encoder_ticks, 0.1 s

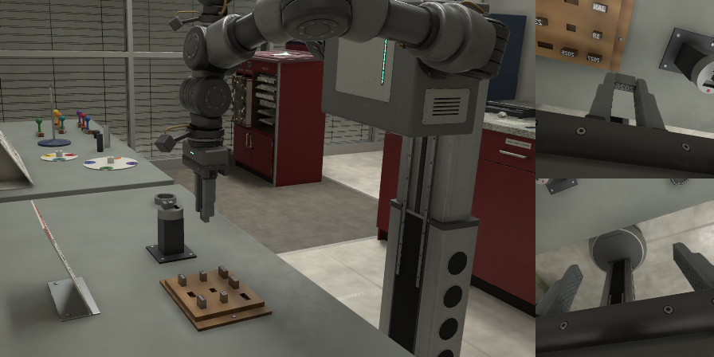R joints 134 24 -114 123 -64 31 -173, 426 -167 331, 0 0 -100, 0 -100 0, 110. L joints 102 12 -116 92 -66 11 -6, 540 114 134, 0 0 -100, 7 -100 0, 24. Torso joints 834. Base. Camera 860 1058 464, -41 -87 -26, -91 42 4
3570,2323,749,3449,1318,2396,85,110,3211,2184,725,3096,1298,2177,1976,24,834,0,0,2048

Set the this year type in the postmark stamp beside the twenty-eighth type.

3570,2324,749,3449,1318,2396,85,110,3211,2094,744,3006,1281,2214,1983,15,834,0,0,2048
